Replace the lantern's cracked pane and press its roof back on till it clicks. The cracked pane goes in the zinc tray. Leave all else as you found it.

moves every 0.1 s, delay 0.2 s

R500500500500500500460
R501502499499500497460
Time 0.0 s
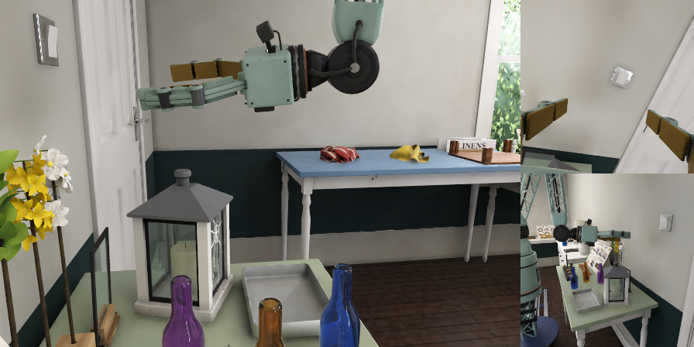C512 R455501433401509509507475597176e553377408

R503504499498500493460
R506505498496501489460
R508507498495501485460
R509508496494501482460
R509509497494502481460
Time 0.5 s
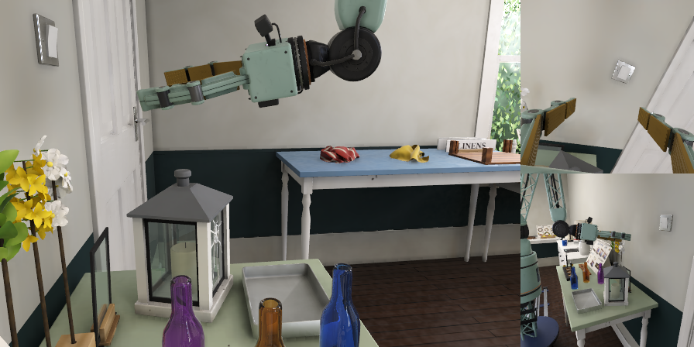C512 R457503432403522509504480598133e559370402

R509509497495503480460
R510509497495503479460
R511508497495503480500
R510508497495503480500
R509509496495503480500
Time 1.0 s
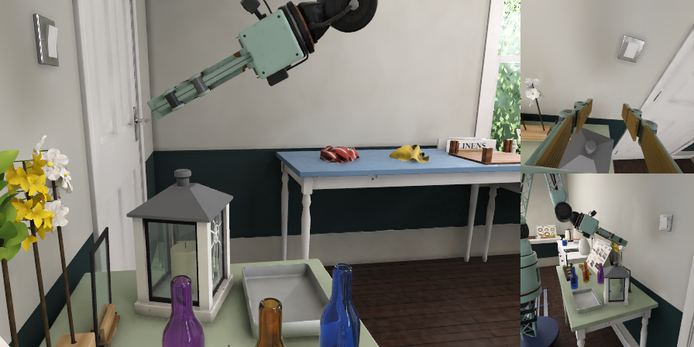C512 R462508430415552508503489599064e569358386

R509508497495504481500
R508507498496504483500
R506507498497503485500
R505506498498502487500
R505505498498502489500
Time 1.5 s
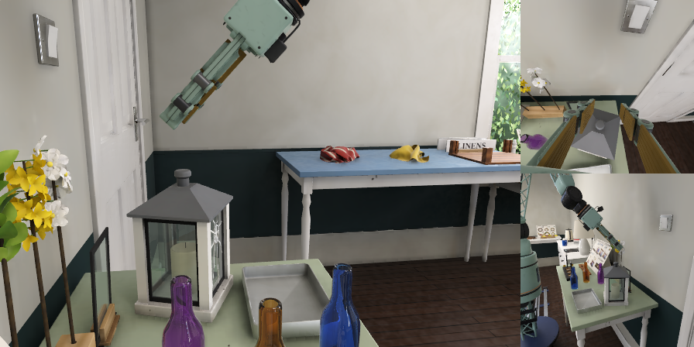C512 R467513429435576507506497600064e572352376

R505505497498502490500
R505505498498502490500
R504506498498502491500
R504506499498503491500
R506507498498503490500
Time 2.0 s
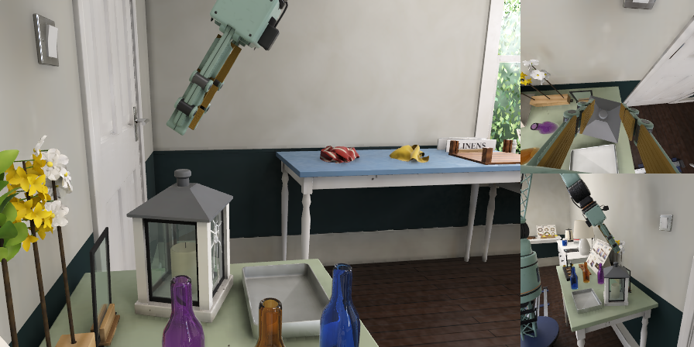C512 R469515428449586506509499600064e570352373

R505507498498502489500
R503510499499502491500
R499512500500502494500
R498512500
R498507500
